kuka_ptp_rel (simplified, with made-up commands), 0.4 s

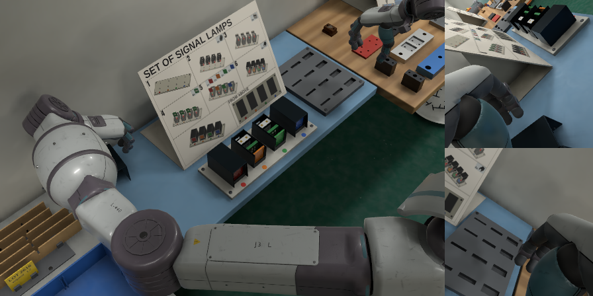R joints 158 85 -142 130 55 -56 56, 592 -395 161, 0 0 -100, 100 -2 0, 62, tips 22 17 153, 30 99 154, 6 99 155. L joints 105 43 -85 56 123 -75 -97, 867 328 90, 16 -4 -99, 17 99 -1, 61, tips 21 -17 153, 30 -98 155, 6 -98 155. Torso joints 442. Base. Camera 62 722 1173, 44 -44 -78, -71 -71 0

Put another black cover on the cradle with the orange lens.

R: PTP_REL {A1 0.03, A2 0.07, A3 0.02, A4 0.07, A5 -0.01, A6 -0.06, A7 -0.02}
R: GRIP(61.7)
L: PTP_REL {A1 -0.44, A2 0.33, A3 0.07, A4 1.03, A5 -0.25, A6 0.98, A7 0.77}
L: GRIP(60.7)
